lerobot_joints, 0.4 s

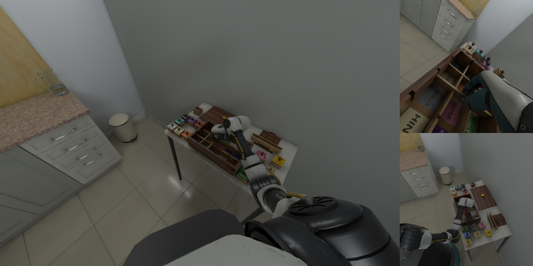R joints 19 23 88 45 -75 -35, 526 -305 58, 3 4 -100, 82 56 4, 0, tips 15 41 124, 22 56 125, 5 54 125, -9 40 61, -19 35 58. Torso joints 447. Base. Camera 66 -32 699, 63 -23 -74, -35 -94 0
{"j1.pos": 19.2, "j2.pos": 22.5, "j3.pos": 87.7, "j4.pos": 45.2, "j5.pos": -74.8, "j6.pos": -34.6, "grip.pos": 0, "thumb_x.pos": 15.5, "thumb_y.pos": 41.1, "thumb_z.pos": 124.2, "index_x.pos": 21.7, "index_y.pos": 55.8, "index_z.pos": 125.0, "middle_x.pos": 4.9, "middle_y.pos": 54.4, "middle_z.pos": 124.9, "ring_x.pos": -9.5, "ring_y.pos": 40.3, "ring_z.pos": 60.8, "little_x.pos": -18.7, "little_y.pos": 35.1, "little_z.pos": 58.3, "t1.pos": 446.9, "forward.pos": 0.0, "left.pos": 0.0, "turn_left.pos": 0.0}

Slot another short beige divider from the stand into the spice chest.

{"j1.pos": 19.1, "j2.pos": 22.0, "j3.pos": 85.7, "j4.pos": 45.1, "j5.pos": -73.3, "j6.pos": -36.0, "grip.pos": 0, "thumb_x.pos": 20.0, "thumb_y.pos": 74.4, "thumb_z.pos": 106.4, "index_x.pos": 20.2, "index_y.pos": 39.4, "index_z.pos": 117.8, "middle_x.pos": 5.0, "middle_y.pos": 38.0, "middle_z.pos": 115.2, "ring_x.pos": -9.7, "ring_y.pos": 40.4, "ring_z.pos": 60.7, "little_x.pos": -17.7, "little_y.pos": 35.2, "little_z.pos": 58.6, "t1.pos": 446.9, "forward.pos": -0.1, "left.pos": 0.0, "turn_left.pos": 0.0}
